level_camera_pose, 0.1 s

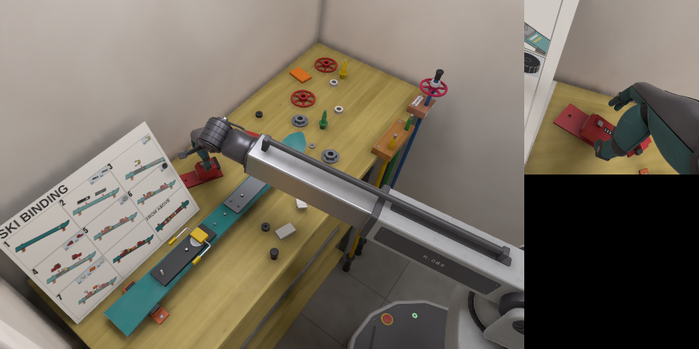R -172 930 789, -2 100 1, -40 -2 91, 68, tips 15 6 122, 24 89 123, 7 89 123, -8 31 78, -18 32 70. Base. Camera 1019, 0 79 61, 100 0 0
R457732447498600501460498591068t500500500i500500500m500500500r500500500l500500500 B500500500

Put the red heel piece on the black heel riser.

R457734448500600500459500591068r500500499
